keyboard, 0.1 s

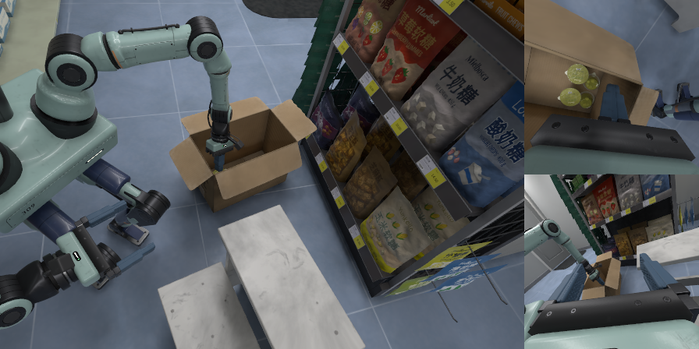R -178 602 292, 73 7 68, 65 25 -72, 94. L -38 985 752, 1 94 -34, -73 -23 -64, 0. Camera 1259, 11 80 59, 99 -13 0

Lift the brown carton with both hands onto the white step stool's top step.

R> d6 f10 w7 q1 j3 L> a10 f1 s6 e1 j1
